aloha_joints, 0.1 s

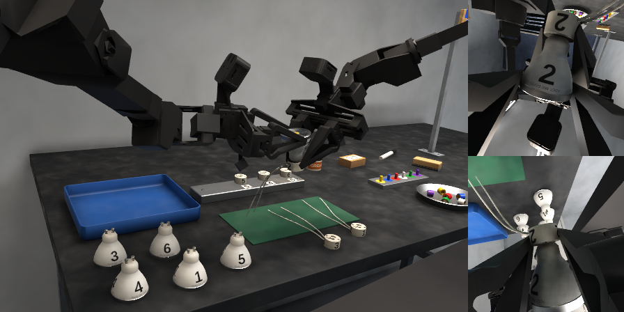R joints 32 13 106 -122 -53 82, 369 -112 154, -9 74 -66, -99 -12 1, 27. L joints 45 45 69 -83 -63 62, 369 -99 197, -31 -95 -7, 95 -31 7, 49. Camera -93 355 347, 77 -56 -29, -57 -82 6
[0.791, 0.780, 1.198, -1.444, -1.104, 1.082, 0.74, 0.562, 0.232, 1.858, -2.128, -0.922, 1.426, 0.41]

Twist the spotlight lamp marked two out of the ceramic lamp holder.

[0.788, 0.780, 1.199, -1.441, -1.112, 1.081, 0.67, 0.563, 0.232, 1.855, -2.125, -0.922, 1.429, 0.34]
